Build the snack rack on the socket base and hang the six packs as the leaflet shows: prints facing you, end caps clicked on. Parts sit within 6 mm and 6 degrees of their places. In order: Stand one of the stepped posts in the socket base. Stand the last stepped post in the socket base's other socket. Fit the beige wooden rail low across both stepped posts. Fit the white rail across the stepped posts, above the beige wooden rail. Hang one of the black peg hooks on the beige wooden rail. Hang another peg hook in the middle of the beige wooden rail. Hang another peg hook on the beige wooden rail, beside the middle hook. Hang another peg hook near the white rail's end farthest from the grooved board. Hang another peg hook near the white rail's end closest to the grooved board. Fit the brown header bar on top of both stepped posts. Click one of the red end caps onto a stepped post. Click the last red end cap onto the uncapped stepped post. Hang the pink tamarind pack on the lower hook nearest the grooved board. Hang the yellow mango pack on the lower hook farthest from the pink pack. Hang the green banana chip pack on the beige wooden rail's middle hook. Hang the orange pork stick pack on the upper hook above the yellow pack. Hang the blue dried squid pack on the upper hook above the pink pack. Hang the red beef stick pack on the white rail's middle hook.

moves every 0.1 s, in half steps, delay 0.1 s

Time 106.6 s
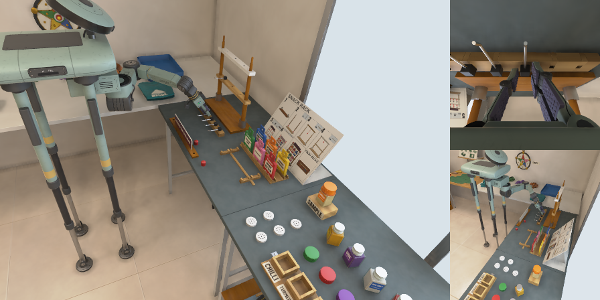C539 R496733629552582524458500591020e384688655

hold
hold
hold
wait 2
R500488500
R500474500
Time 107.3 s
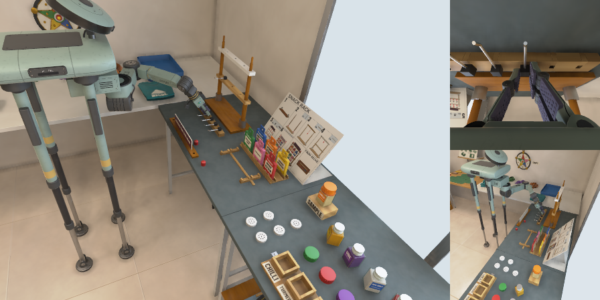C539 R496733629552582524458500591017e384688655

R500464500e503490501
R503460501e506488500
R512450504e511474502
R521438509
R533426515
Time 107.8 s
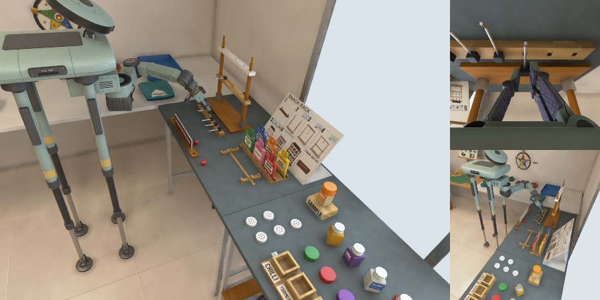C539 R497723629552582524458500591017e385684656

R544416520
R549410522
R550410524
R552414525
R555416529e551466488
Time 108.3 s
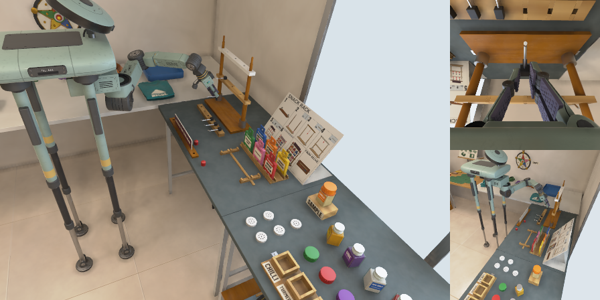C539 R508702634552582524458500591017e395671654

R558420530
R560428529499500498500
R557450528
R554472525
R540496517
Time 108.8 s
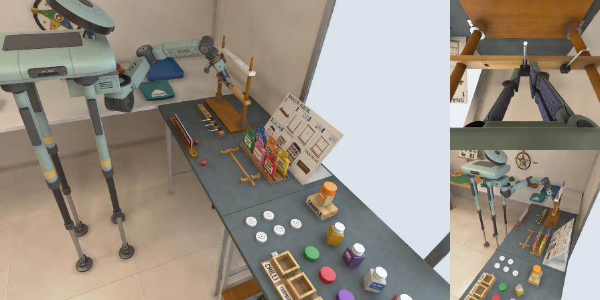C539 R523682642552582523458501591017e409663650

R523510511
R510512505
hold
hold
hold
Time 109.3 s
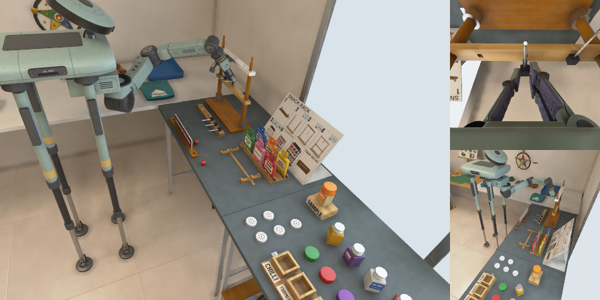C539 R529683644552582524458501591017e414663649

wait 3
R498502501
R496506501502500499500
R496508501
R498508501
R500508500
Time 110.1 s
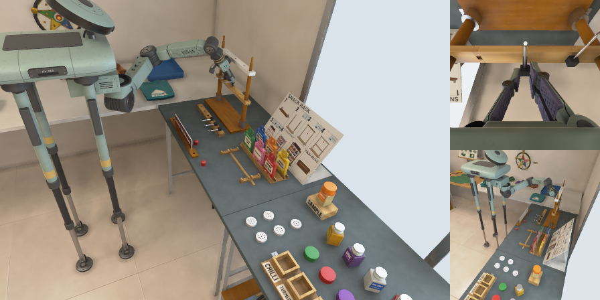C539 R528684644553581524458500591017e413663649

R500508500
hold
R499504503
R498504501
R500506500
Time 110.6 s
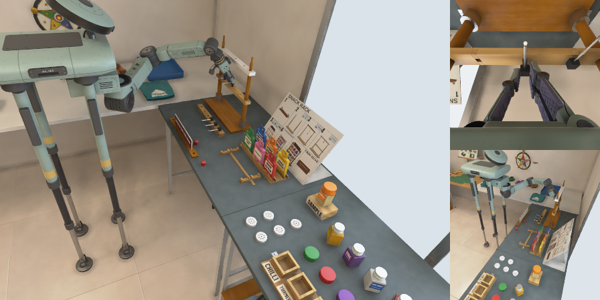C539 R528686644552582524458500591017e413664650

R500506500
R500508500
R500508500
R500510500
R499510498
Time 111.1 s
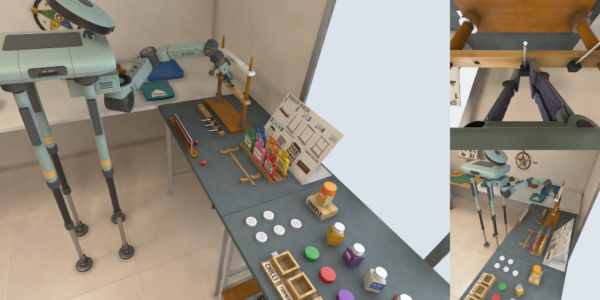C539 R528687644553581524458500591017e412665650

R497510499
R498508501
R500508500
R500506500
hold
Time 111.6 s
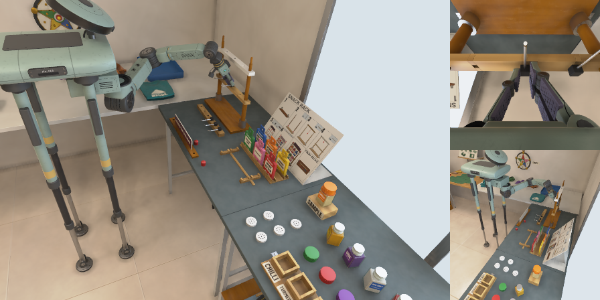C539 R528690644553581524458500591017e412666650

hold
hold
R500502500501500502510
hold
hold
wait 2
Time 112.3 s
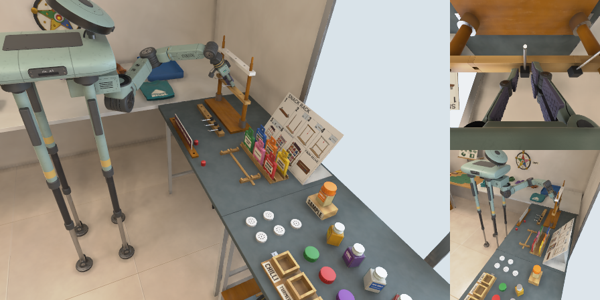C539 R528690644552582525458499591027e412666650

hold
hold
hold
hold
hold
R492490496
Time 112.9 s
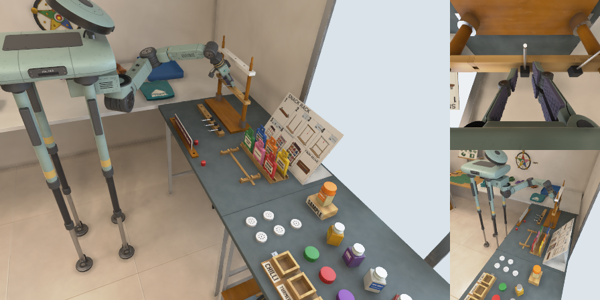C539 R528690644552582525458499591027e412666650

R485478493
R479466491
R475462486500500500509
R473470478
R470480466
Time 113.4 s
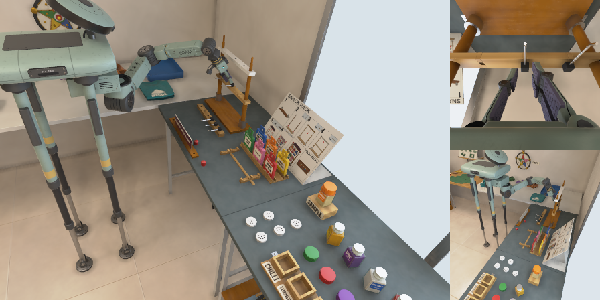C539 R524684642552582525458499591029e409663650

R466498449499500503500
R463514439e488500502
R460528432499498503500e489506504
R458542428497498503500
R458556428
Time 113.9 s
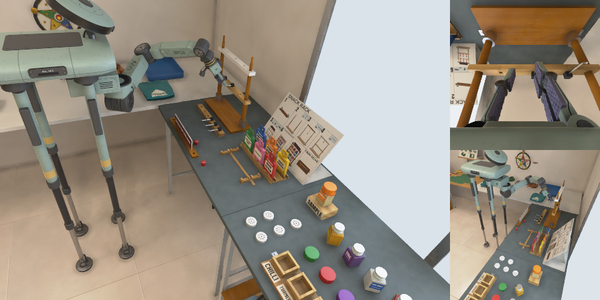C539 R515684629551582525457499590036e405661651

R459564430
R461570435
R464574439
R470582443
R474582448
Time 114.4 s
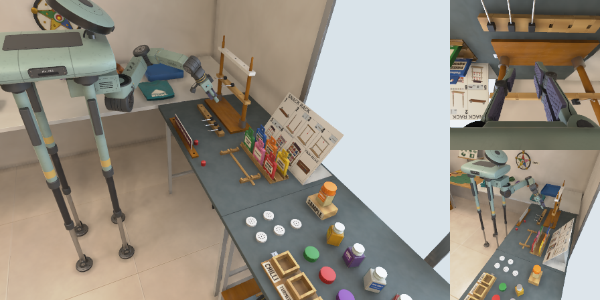C539 R504701611551583525457500590036e403665652

R481578456500502500500e514534508
R488566468499502498500
R497550480499502498500
R500532489
R500516496
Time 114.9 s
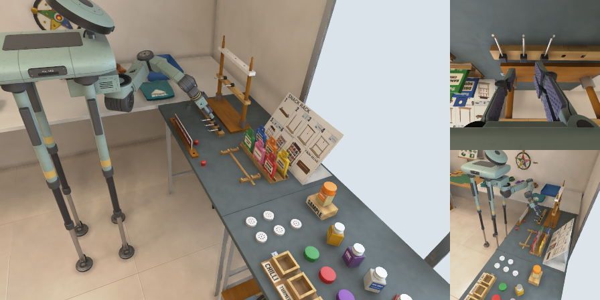C539 R500720601552582524458500591036e407672653

hold
R500500500
hold
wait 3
R508512504
R516526509
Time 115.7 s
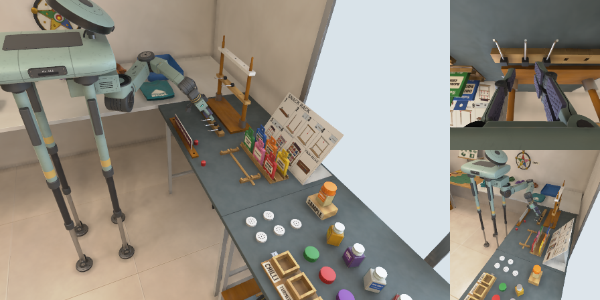C539 R500722600552582524458500591036e408673653

R521534511
R521534511
R518530508
R515526507
R513520506
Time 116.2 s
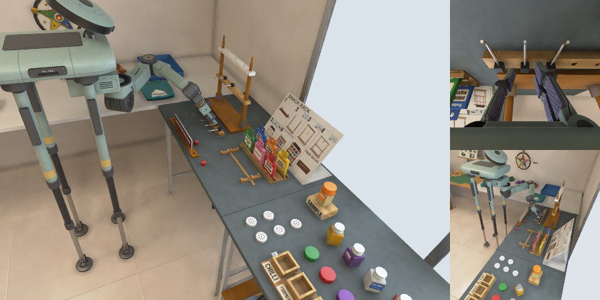C539 R505730603552582524458500591036e410677653

R510516505
R506510504
R503504501
hold
hold
hold
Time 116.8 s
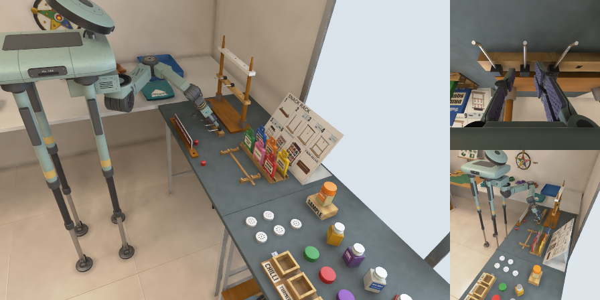C539 R507733604552582524458500591036e411678653

R500500500502500499464
hold
hold
hold
hold
hold
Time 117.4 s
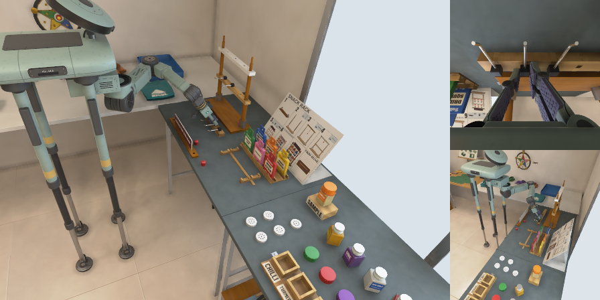C539 R507733604552582524458500591018e411678653

hold
hold
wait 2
R500488500
R500474500
R500464500
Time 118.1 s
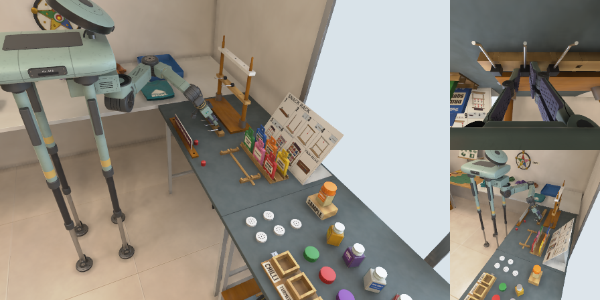C539 R507732604552582524458500591017e411678653

R503462501e496488501
R511450507
R519438512
R530424519
R541416523499500498500
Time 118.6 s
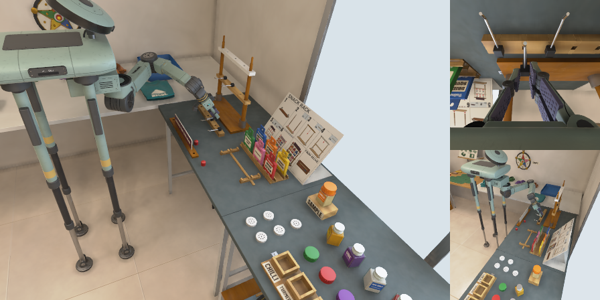C539 R509720605552582524458500591017e411672652

R546414528
R549414529e522468485
R552412530e528470483
R554414529501498497500e530472483
R554422531
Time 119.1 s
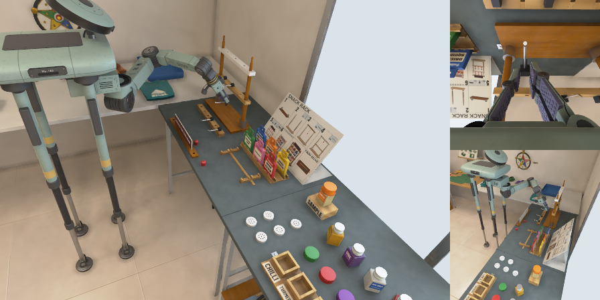C539 R522697612552582524458501591017e416663648

R559430532
R559448532
R553472527
R537496520
R524508512
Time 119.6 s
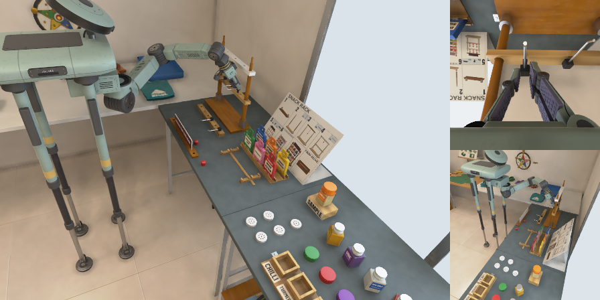C539 R536681620552582524457501590017e426657643

R511510507
R503504503500500500500
hold
R499500498
hold
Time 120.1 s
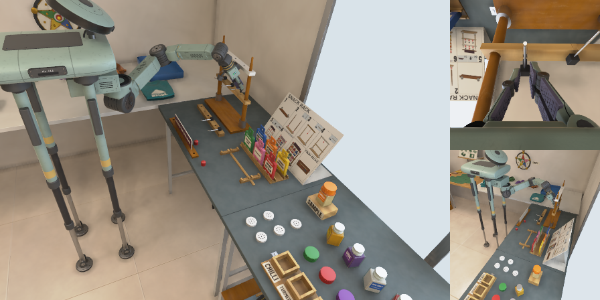C539 R539683622553581525457500590017e428658642

hold
hold
R500502500
R497506499
R496508500
R498510501500502500500
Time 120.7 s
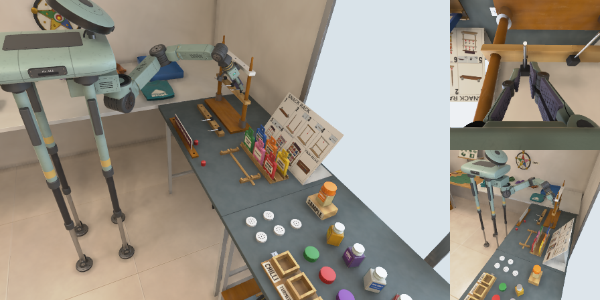C539 R539684621553581525457500591017e428658642

R500508500
R500508500
hold
R500504500
R500506500
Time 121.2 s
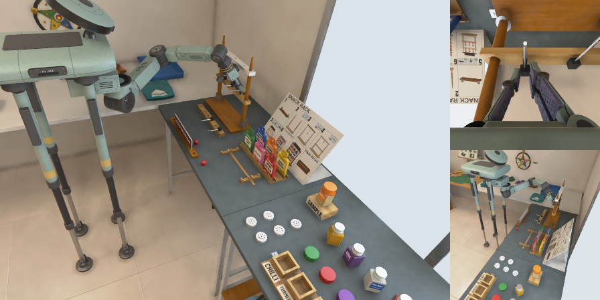C539 R539685622553581524458500591017e427659643

R500506500
R500506500
R499508498
R499508498
R500508500
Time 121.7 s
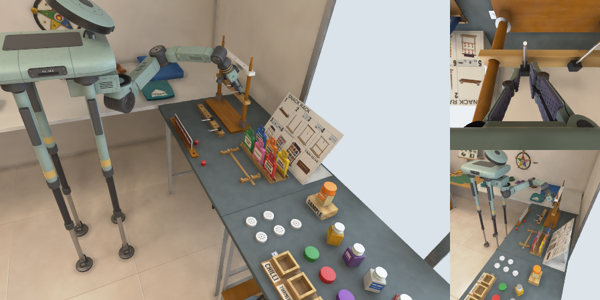C539 R539687621553581524458500591017e427660643

R500510500
R500510500
R497508499
R497508499
hold
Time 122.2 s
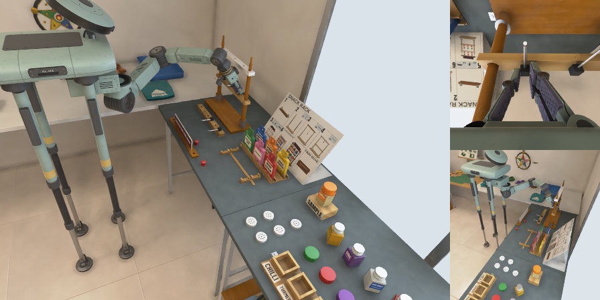C539 R539689621553581524458500591017e427661644

hold
R500502500499500503500
hold
R500502500500500500500
R500500500499500498510
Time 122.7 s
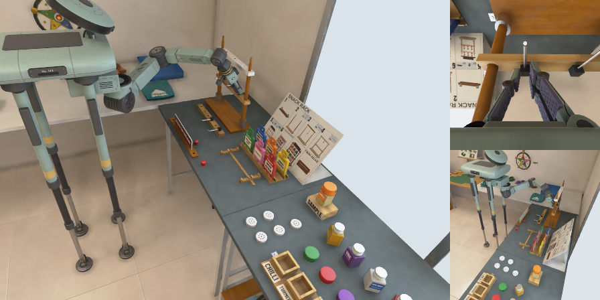C539 R539690621553581524458500591017e427661644

hold
R500500500500500500500
hold
hold
hold
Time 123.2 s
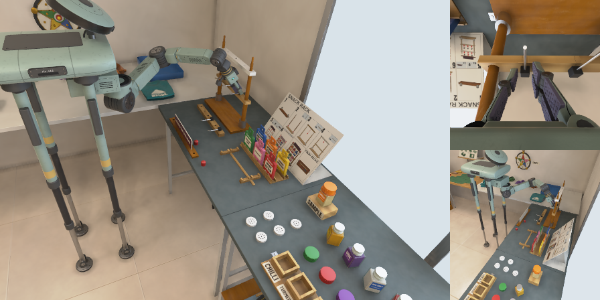C539 R539690621553581524458500591027e426661644

hold
hold
hold
hold
hold
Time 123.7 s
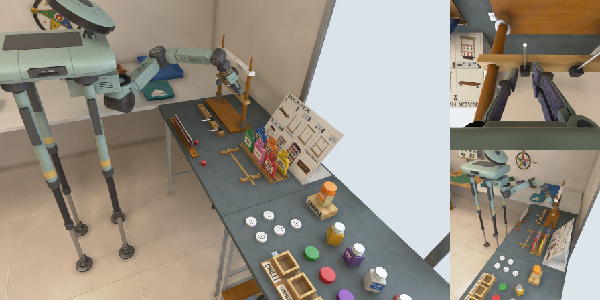C539 R539690621553581524458500591027e426661644

hold
hold
hold
hold
hold
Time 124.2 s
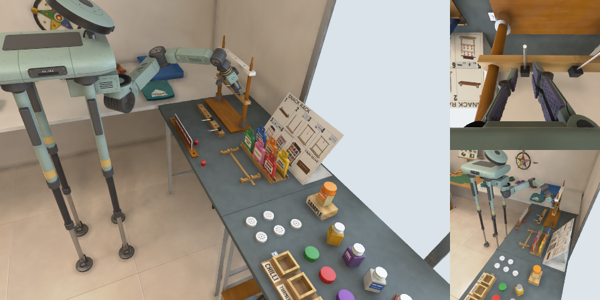C539 R539690621553581524458500591027e426661644

hold
hold
hold
hold
R492488496
R485476493
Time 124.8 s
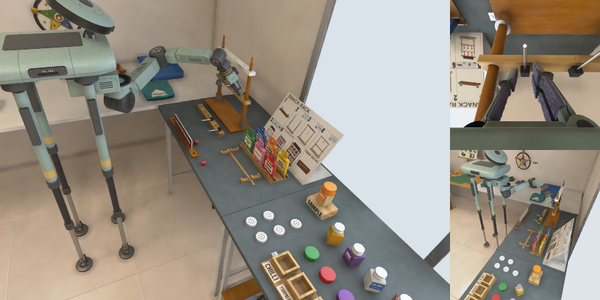C539 R539690621553581524458500591027e426661644

R479468491
R475466490500500500509
R467474485
R458488479501502502500
R443510479500502504500e467504514
